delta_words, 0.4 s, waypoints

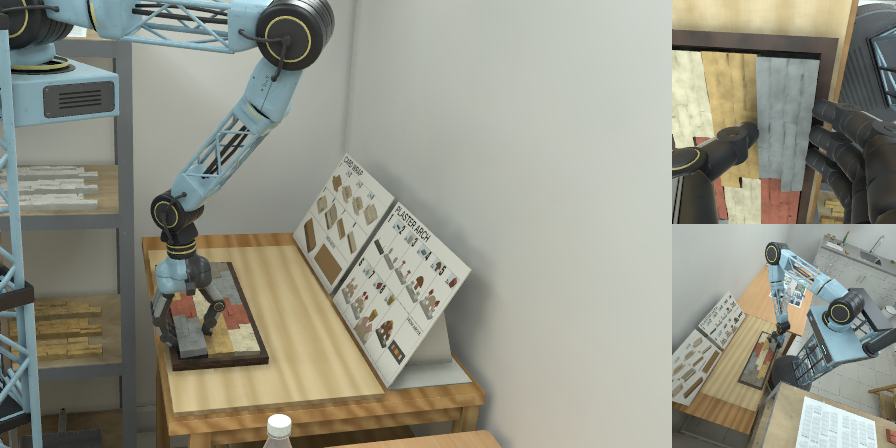R -254 812 1516, 9 100 3, -96 9 -28, 51, tips 0 -38 176, 30 36 178, 0 36 178, -30 36 178. Camera 870, 3 34 94, 100 -8 0

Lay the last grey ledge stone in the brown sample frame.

R away 1 tipaway 0 open 7t500496500i500504500m500504500r500504500
